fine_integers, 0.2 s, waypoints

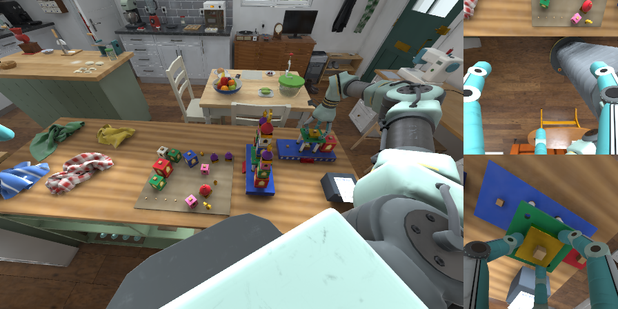R 443 -668 154, -1 -1 -100, -49 -87 2, 57, tips 0 -35 147, 33 18 150, -32 19 151. L 371 258 532, 0 0 -100, 0 -100 0, 142, tips 0 82 147, 71 -41 147, -71 -41 147. Base. Head -26 49. Camera 95 -36 669, 58 -28 -76, -44 -90 0
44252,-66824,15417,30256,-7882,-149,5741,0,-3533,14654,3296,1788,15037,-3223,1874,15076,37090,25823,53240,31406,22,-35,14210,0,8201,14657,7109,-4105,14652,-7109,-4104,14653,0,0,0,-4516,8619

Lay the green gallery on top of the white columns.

44452,-66584,14511,30037,-7897,-370,4249,0,-2956,14493,2005,1247,14733,-1899,1327,14807,37108,25808,53238,31405,22,-35,14210,0,8201,14657,7110,-4105,14652,-7109,-4104,14653,9,10,1,-4497,8621
